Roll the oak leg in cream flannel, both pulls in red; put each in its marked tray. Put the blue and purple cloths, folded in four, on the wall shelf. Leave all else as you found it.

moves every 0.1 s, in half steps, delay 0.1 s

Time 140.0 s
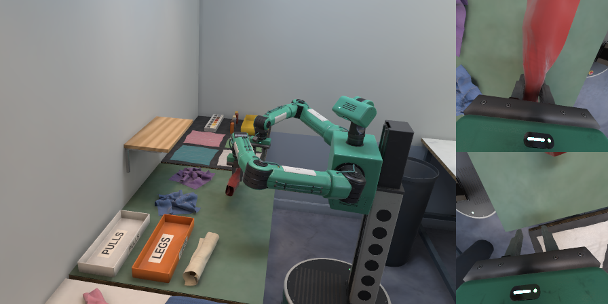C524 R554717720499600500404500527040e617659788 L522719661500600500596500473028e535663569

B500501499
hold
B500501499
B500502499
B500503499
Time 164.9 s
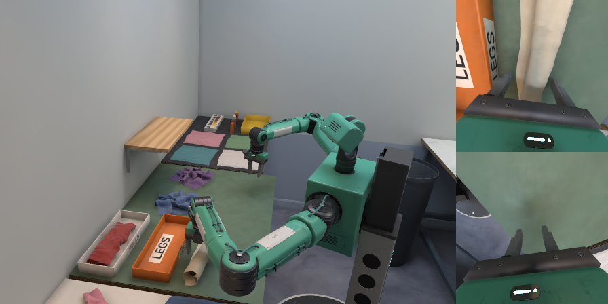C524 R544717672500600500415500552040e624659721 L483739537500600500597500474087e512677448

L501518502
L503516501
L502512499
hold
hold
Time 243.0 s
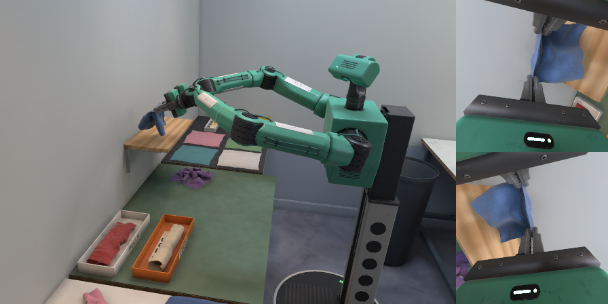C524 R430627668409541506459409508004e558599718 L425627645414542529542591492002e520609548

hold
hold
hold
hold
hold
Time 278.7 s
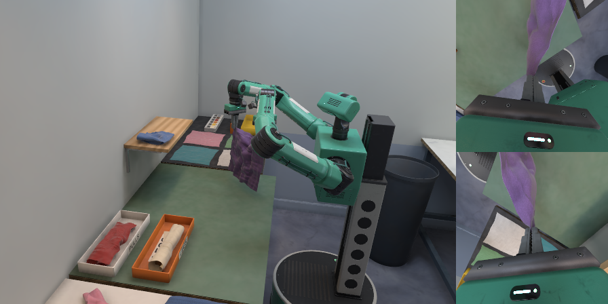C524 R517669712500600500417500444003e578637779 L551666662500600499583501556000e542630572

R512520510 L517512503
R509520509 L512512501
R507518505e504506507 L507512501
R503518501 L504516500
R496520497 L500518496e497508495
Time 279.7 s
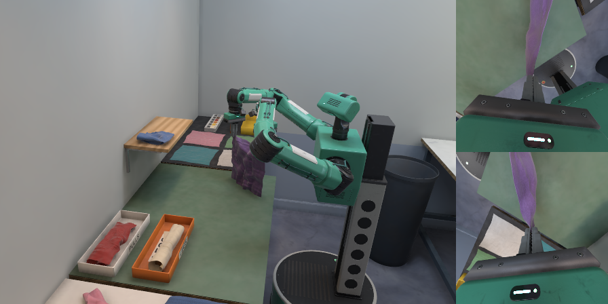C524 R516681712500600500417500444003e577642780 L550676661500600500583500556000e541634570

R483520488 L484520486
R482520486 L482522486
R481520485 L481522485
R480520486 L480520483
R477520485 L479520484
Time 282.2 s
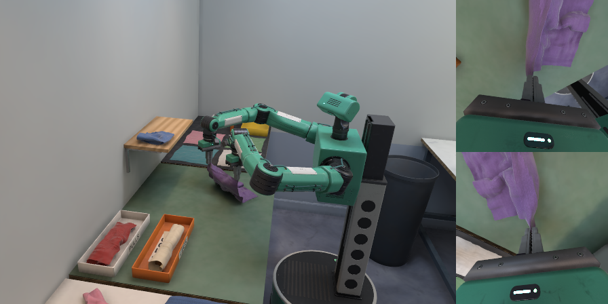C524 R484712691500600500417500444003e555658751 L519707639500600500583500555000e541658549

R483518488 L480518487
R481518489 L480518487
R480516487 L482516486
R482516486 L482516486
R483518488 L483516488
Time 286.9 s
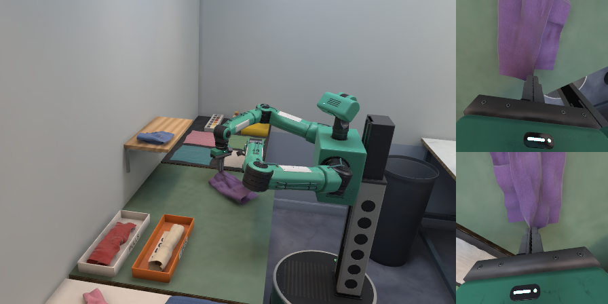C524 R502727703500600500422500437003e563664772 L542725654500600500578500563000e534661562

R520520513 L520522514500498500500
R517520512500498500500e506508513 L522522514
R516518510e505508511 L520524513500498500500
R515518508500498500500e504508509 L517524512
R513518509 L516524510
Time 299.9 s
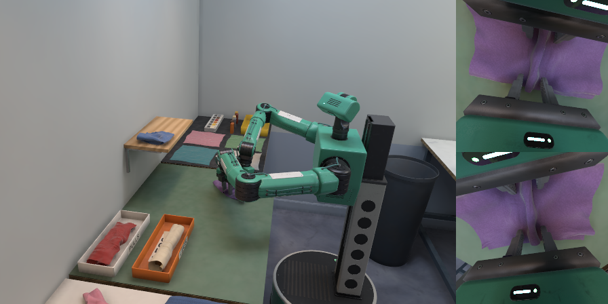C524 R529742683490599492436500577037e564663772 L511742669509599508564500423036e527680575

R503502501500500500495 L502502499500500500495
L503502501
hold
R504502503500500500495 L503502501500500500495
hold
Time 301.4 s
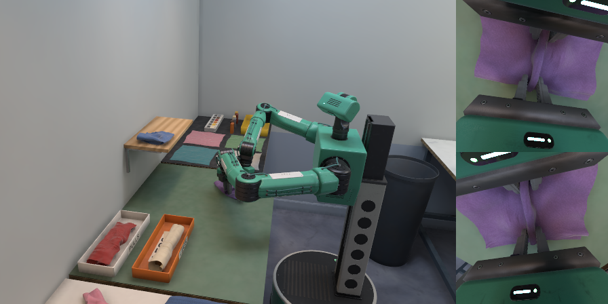C524 R529742683490599492436500577014e564663772 L512742670509599508564501423014e527680575

R504502503 L504502500499500498497
hold
hold
R503502501500500500496 L502502499500500500497
R503502501500500500505 L503502501500500500497
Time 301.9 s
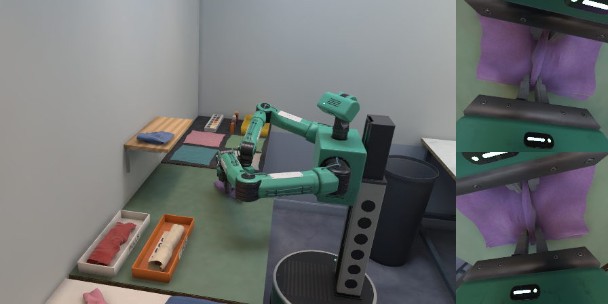C524 R529742684490599492436500577014e564663773 L512742670510599508564500423010e527680575

R504502503500500500505 L504502500500500500497
hold
hold
hold
L502504499500500500497
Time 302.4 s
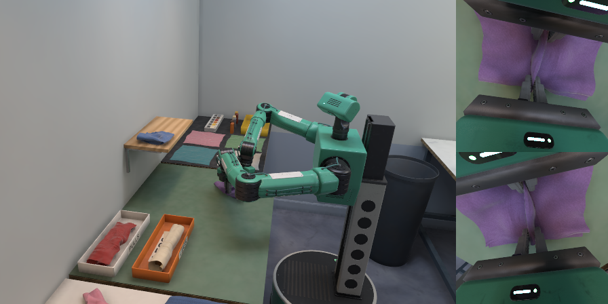C524 R529742684490599492436500577013e564663773 L512741670509599509564501423004e527680575

L502504499500500500505
L504504498497500499505
hold
L502504499500500500500
hold
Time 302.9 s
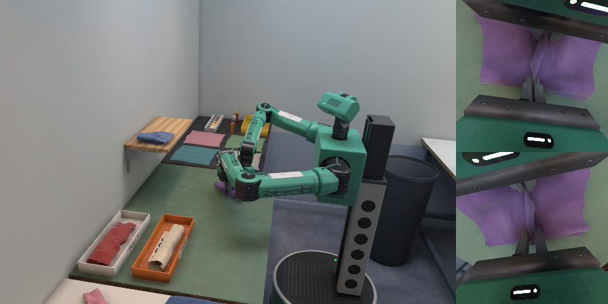C524 R529742684490599492436500577013e564663773 L512742670509599508564500423004e527680575

hold
R504498503 L502498499
R503492501e501500502 L502492499e499490503
R503486501502500499505e500496500 L502486499
R504480500e501490497 L504480498
R504480500 L502478499
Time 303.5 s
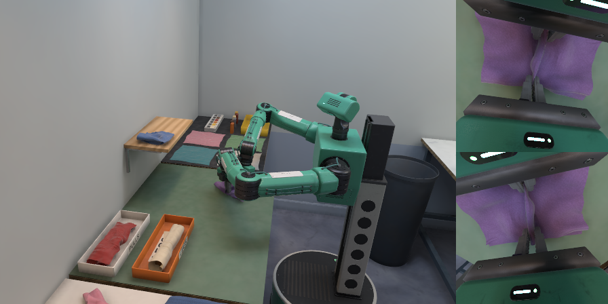C524 R530739684491599493436500577012e565661773 L512739670509599508564500423004e527678575

R503480501 L502478499
R501478502 L501478502
R502476499 L502478499
R502476499 L502474499
R503474501 L502472499
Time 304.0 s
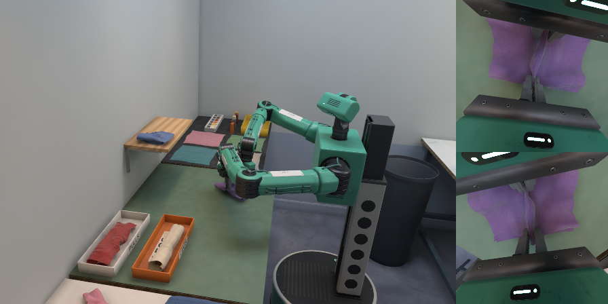C524 R530734684491599493436500577012e566658773 L512733670509599508564500423004e527676575

R503470501 L501470502
R503468501 L500468500
R503468501 L502468499
R504466500 L502466499
R504464500e505482502 L502464499
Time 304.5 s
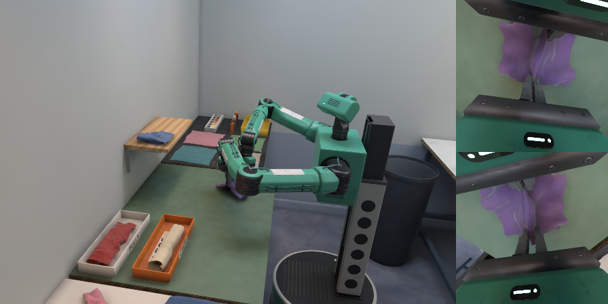C524 R530726684491599493436500577012e567655774 L512726670509599508564500423004e528672575

R503466501500498500500e505484502 L502464499
R502468504501494502500e505488502 L500466500501494502500
R501466506504490503500e505488502 L498466501502488504500
R499464507504488503505e506488504 L499466503504488503500
R496466511504488503500e509486505 L498466505504488503500
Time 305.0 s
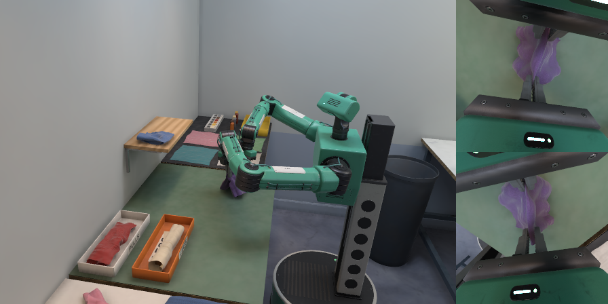C524 R529717685489599493432498574012e569650775 L512716670508599510568502427004e528667574

R495466516504486503500e511486508 L497466508502486504500
R494466519504486503500 L498464510502486504500
R493464521504488503500 L498464510504488504500
R489464523504488503500 L498464510504488504500e503478505
R488464521504488503500 L498464510502486504500
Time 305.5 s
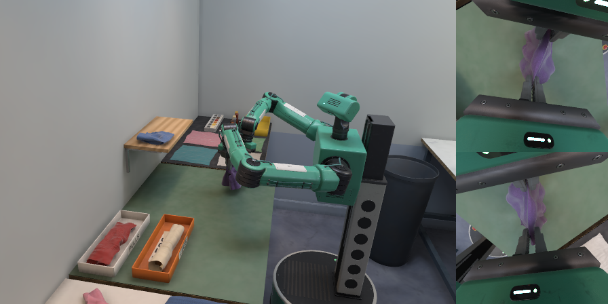C524 R526707690487599495423494564008e572646777 L511706673503599514577507436004e529662575

R489466523504488504505 L498466510502488504500
R494478514502492504500 L499478507
R500492504500498500505 L501492502501498502500
R503500501500500500505 L501498497500498500500
hold
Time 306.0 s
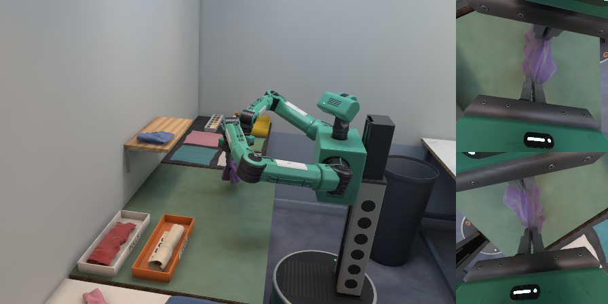C524 R524702693486599495420492559005e574645779 L511702675500599515580509441004e529659576

hold
L500500500
hold
hold
hold
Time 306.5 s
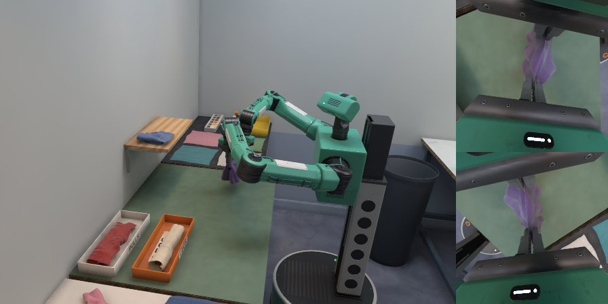C524 R524702693486599495420491559005e574645779 L511702675501599515580508441004e529659576

hold
hold
hold
R503494501 L501496497
R503486501e498486496 L501486497e500488500
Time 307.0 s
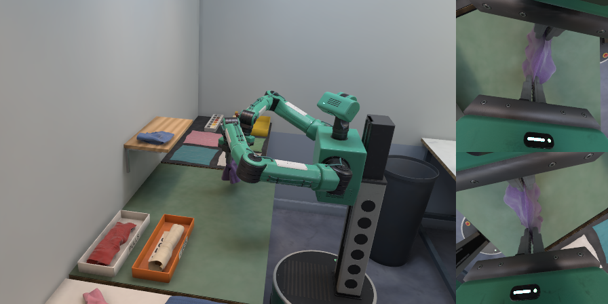C524 R524702693486599495420491559005e574645779 L511702675501599515580508441004e529659576

R504476500e498474496 L502474499e500476500
R504466500e496466497 L502466499e500468500
R504458500e496462497 L502458499e498462501
R502448499e498456496 L501448497e500456500
R503448501e498458496 L501448497e501458502
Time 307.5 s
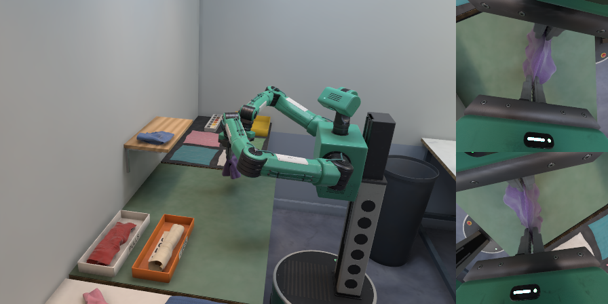C524 R524693693486599495420491559005e574635779 L511693675501599515580508441004e529649576

R504454500e497462499 L502454499e499462503
R503456501e497462499 L502456499e499460503
R503458501e496460497 L502456499e500460500
R504458500e496460497 L501456497e498460501
R504456500e496460497 L501456497e498460501
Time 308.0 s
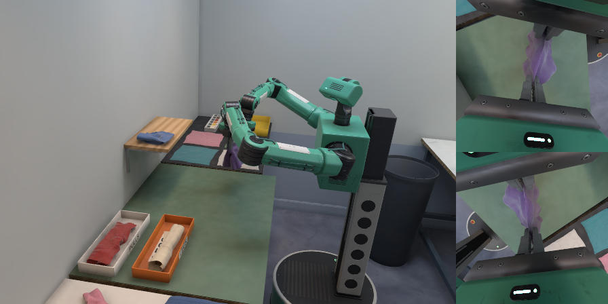C524 R524679693486599495420491559005e574623779 L511679675501599515580509441004e529637576

R503458501e496460497 L502458499e498460501
R503456501e496458497 L502454499e499458503
R503456501e496460497 L502456499e500458500
R504458500e496462497 L501458497e500460500
R504458500e496462497 L501458497e500460500
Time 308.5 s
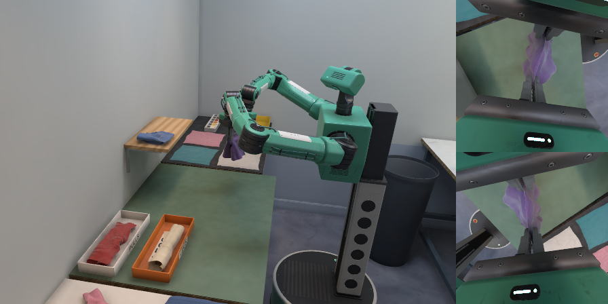C524 R524668693486599495420491559005e574611779 L511668675501599515580509441004e529625576

R503458501e496460497 L502456499e498460501
R503454501e496460497 L502454499e499460503
R504458500e496462497 L502458499e498460501
R504462500e496462497 L502462499e498462501
R503468501e496464497 L501466497e498464501
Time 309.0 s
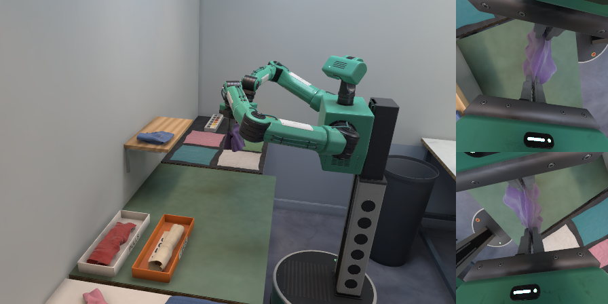C524 R524655693486599495420491559005e574599779 L511655675501599515580509441004e529613576

R503476501e496472497 L501474497e500472500
R504488500e496488497 L502488499e498488501
L502496499
hold
hold
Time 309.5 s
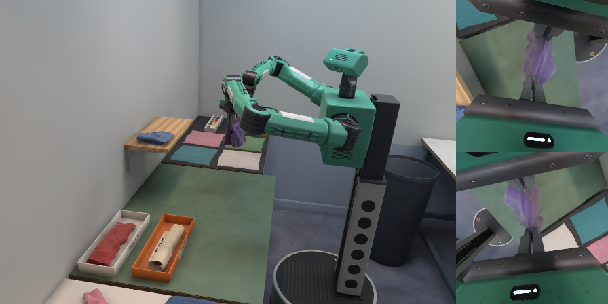C524 R524652693486599495420491559005e574595779 L511652675501599515580508441004e529609576

hold
hold
hold
R481482512507492510500 L485482505505492511500
R458468523512484519500 L469466513511484522500
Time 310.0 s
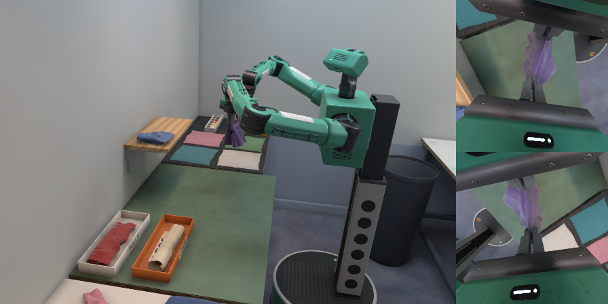C524 R522651694483598497419488557005e575594779 L509651675497599517581512443004e530608576

R451462527513482522500 L464462513512480525500
R449464527512482525500 L463464516513480522500
R448466526512482525500 L461466515513482522500
R448468526514482524500e507488501 L459468516512482525500
R446474527514482524500e505492502 L459474516512480525500
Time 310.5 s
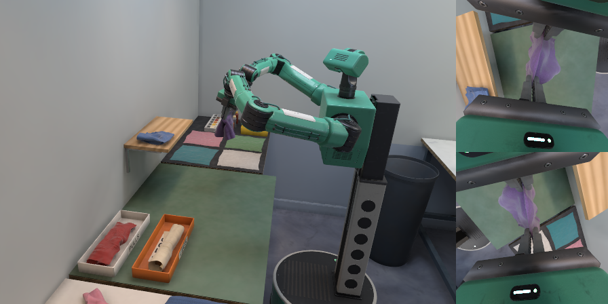C524 R508642701462593503415464539005e577591779 L498642680472593525585536461004e531604576

R446478527514482524500e505498506 L459478516512482525500
R446482527511488522500 L457482517509488522500
R446484527508494521500 L456486515506492522500e498494514
R447488524505496520500 L453488514505494520500e498496514
R446488522505496520500 L453488514505496520500e496500515
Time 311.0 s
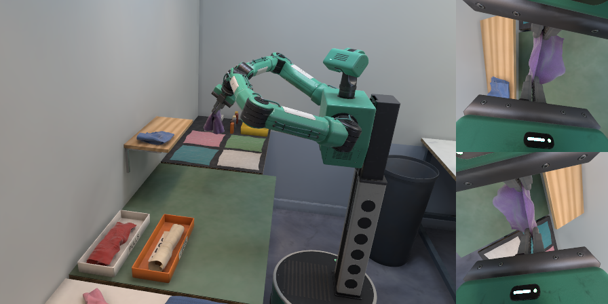C524 R493638707445583505420446527005e577591780 L486638685452583529579555474004e531602578

R444488523506498522500 L453488512505496520500
R444488523506498522500 L453488512505496520500
R444490523505498520500 L452490510503496521500
R444490523507498519500 L450490511503496521500
R444488523507498519500e489510492 L448490512505496520500
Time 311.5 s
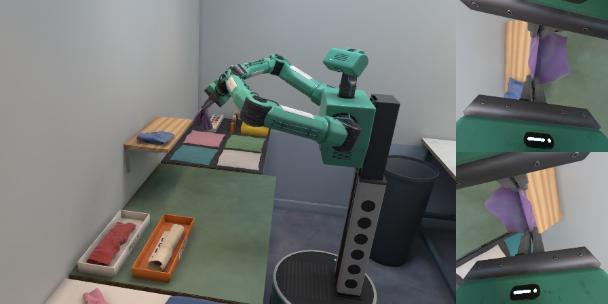C524 R478636712432573506430432522005e575594780 L474635689438573531570568478004e529603583

R444490521505498520500e489510492 L447490510505496520500
R444490521506498522500e488514493 L446490509505494520500
R444490521506498522500e487516491 L444490510505494520500
R444490521505498520500 L444490510503496521500
R443490519507498519500 L442492509503496521500
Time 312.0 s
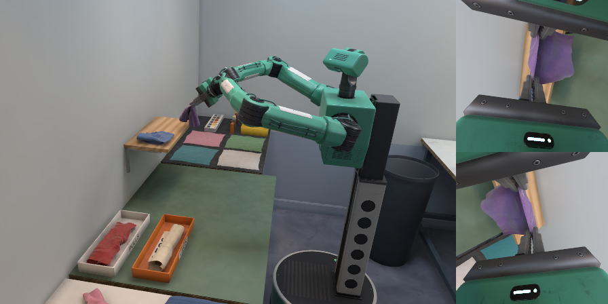C524 R461633717419558507443419515005e573597778 L457633694424557532556582485004e528606588

R442490518507500519500 L441492507505496520500e494510528
R440492518506500522500 L441492507505496520500
R440492518506498522500 L439490508505496520500
R442494518505498520500 L438494510504494518500
R442492518505498520500 L437494509504494518500
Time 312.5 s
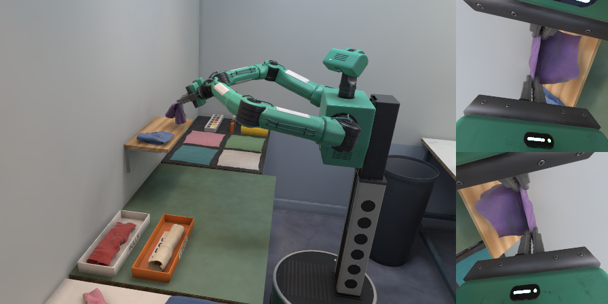C524 R444631720410542507458410510005e568603774 L440631698415542531541591491004e526610596

R445492516505498520500e476522474 L442496509504496518500
R469494509 L463496502502498513500
R493496504 L489498496501498506500
hold
hold
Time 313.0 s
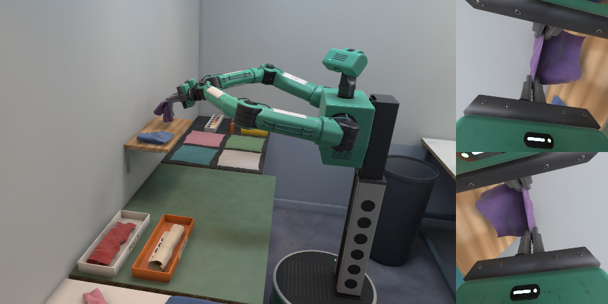C524 R436631722406535506466406507005e565605771 L431630700411534531533594494004e526613601

hold
hold
hold
hold
hold
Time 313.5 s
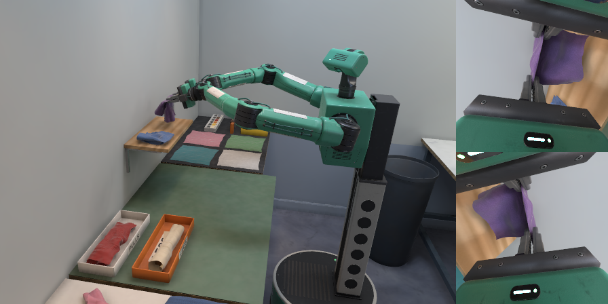C524 R436631722406535506466406507005e565605771 L431630700411534531533594494004e526613601

hold
hold
hold
hold
hold
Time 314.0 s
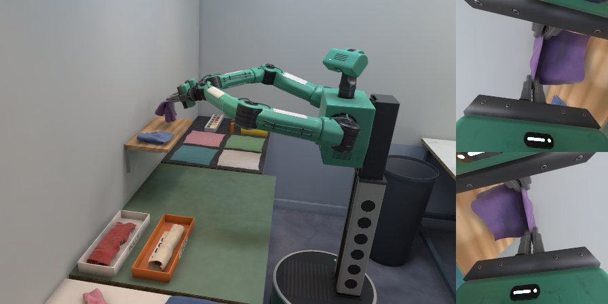C524 R436631722406535506466406507005e565605771 L431630700411534531533594494004e526613601

hold
R485500505502500504500 L483500497499500503500
R466502508502500508500 L466502499501500506500
R460504509502502508500 L460504500502498508500
R462504510502502508500 L460506500501498506500
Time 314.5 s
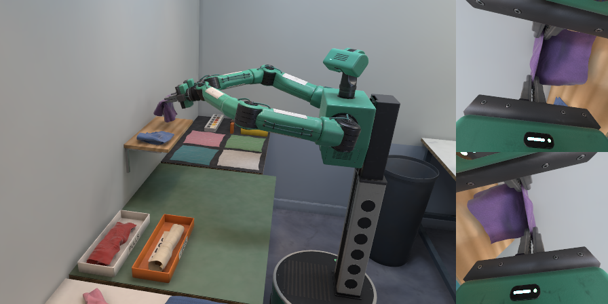C524 R430631723405531506469405506005e562608768 L425631701410530531530595494004e525615605

R467504510502502508500 L464506500501500506500
R469502509502502508500 L469504500500500509500
R470504508502502508500 L470504499500498509500e503512534
R472506507502500508500 L472508498502498508500
R472508507501500506500 L470510497501498506500
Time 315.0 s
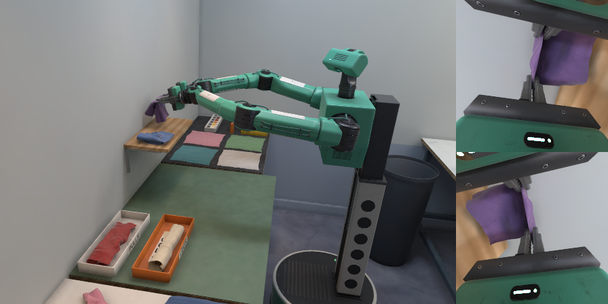C524 R421633724404525507475403505005e558613761 L417632702408525531524597495004e526618612

R472510507501502506500 L470512499501498506500
R473510509502502508500 L472512498501498506500
R475512508504502507500 L476514496501500506500
R483514506503502505500 L480514496501500506500
R489514505501502506500 L488514495501498506500
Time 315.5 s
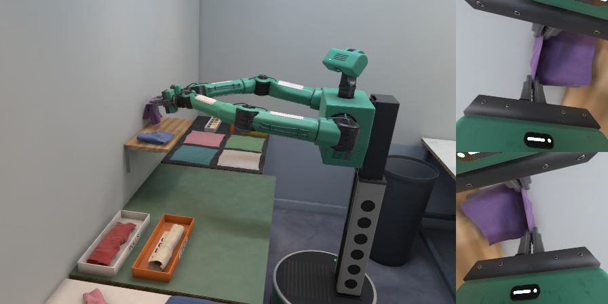C524 R413636725402520507480402504005e554619754 L409636703407519532519598496004e526623620

R498514505 L497516495500498504500
R504514504 L504518494
R509514505 L510516493
R513514503 L512514492
R514510502 L511510490
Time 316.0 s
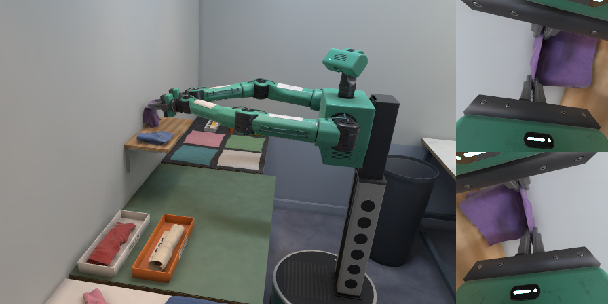C524 R413641725402518507482402504005e554623755 L408640703407517532517599497004e526627619

R514508502e501506502 L513508491
R518506500e503504505 L517506489
R521502501e504500509 L520506490
R522502500 L520504490
R522502500 L520504490
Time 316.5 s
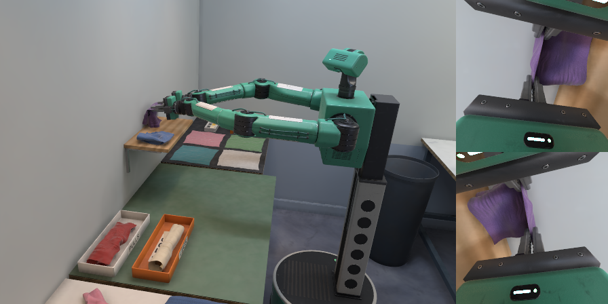C524 R417643724402518507483402504005e556622759 L413642702407517531517599497004e525627614

R521504501 L520506490
R521504501 L520506490
R521504501 L520506490
R522502500 L520504490
R522502500 L520504490
